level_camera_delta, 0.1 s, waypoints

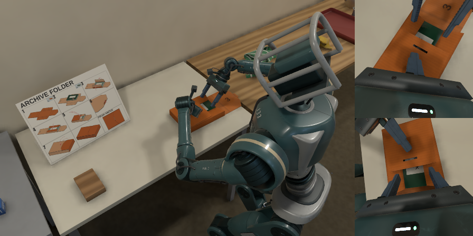R 123 1036 1169, -52 79 -34, -56 0 83, 74. L 52 1050 1113, 24 76 61, 79 21 -57, 0. Base. Camera 1098, -2 70 71, 100 3 0

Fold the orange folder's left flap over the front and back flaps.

R499502501500500500500 L497525496494499500500 B500500500
